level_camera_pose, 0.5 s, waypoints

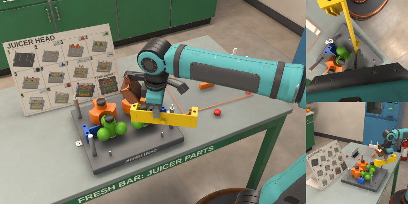R 2 699 695, 0 100 1, -15 1 -99, 4. Base. Camera 884, -1 68 73, 100 1 0
R501675424500600501485501401004 B500500500

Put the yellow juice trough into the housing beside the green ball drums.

R481693415500600500540500408000
